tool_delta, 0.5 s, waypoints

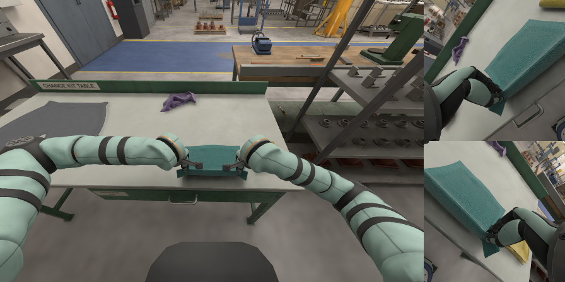R 101 464 264, 0 99 -17, 0 17 99, 0, tips 13 30 105, 18 42 105, 4 41 105. L -97 463 269, 0 99 -17, 0 -17 -99, 0, tips 12 -29 104, 18 -40 105, 4 -40 105. Base. Head 0 42. Camera 751, 0 76 65, 100 0 0

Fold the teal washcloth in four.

R496536490521500500500t506540476i497474484m501487492 L504465491477500500500t506461477i496526483m501514491 B500500500 E499500
